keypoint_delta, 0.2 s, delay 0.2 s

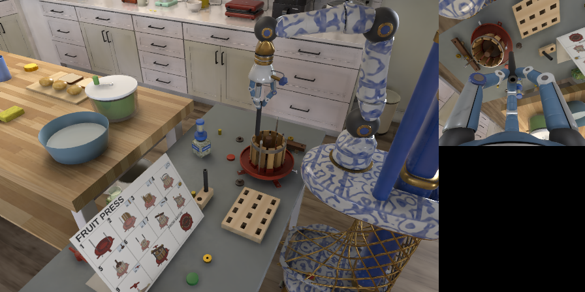R 135 541 952, -1 100 -1, -99 -1 -17, 10, tips 0 -13 146, 13 7 146, -10 6 146. Base. Camera 1703, -1 61 79, 100 1 0

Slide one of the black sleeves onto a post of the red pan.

R519503511492499499512499504t500511494i483490490m515493491 B500500500
